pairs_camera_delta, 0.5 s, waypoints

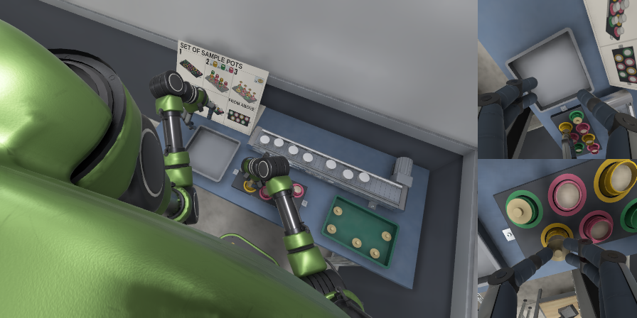R 50 86 904, 1 43 90, 79 55 -28, 14, tips 0 -15 144, 12 16 146, -12 18 145. L -146 -147 870, 0 43 90, 85 -48 23, 53, tips 0 35 145, 12 -34 147, -12 -35 146. Base. Camera 928, 0 -42 -91

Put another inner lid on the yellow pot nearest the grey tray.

R: position x=+0 y=+5 z=+15 rotation rx=-1.2 ry=+1.6 rz=-0.8 grip=-14 thumb thumb_x=+0 thumb_y=+5 thumb_z=-2 index index_x=+0 index_y=-5 index_z=-2 middle middle_x=+0 middle_y=-4 middle_z=-2 | L: position x=+0 y=+0 z=+0 grip=+1 thumb thumb_x=+0 thumb_y=+0 thumb_z=+0 index index_x=+0 index_y=-1 index_z=+0 middle middle_x=+0 middle_y=-1 middle_z=+0 | base forward=+0 left=+0 turn_left=+0.0
